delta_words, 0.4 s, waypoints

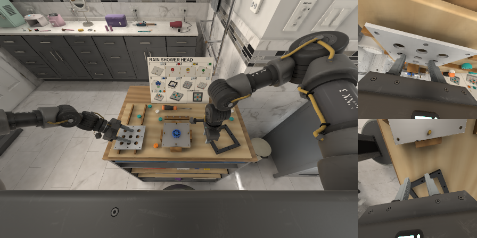R 143 554 280, 0 100 0, -7 0 100, 38. L -278 605 316, 71 70 -1, 1 0 100, 58. Base. Head 0 54. Camera 647, 0 81 58, 100 0 0

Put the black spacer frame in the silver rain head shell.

R right 127 down 34 near 31 ccw 16 L right 0 tipaway 0 close 10 B500500500
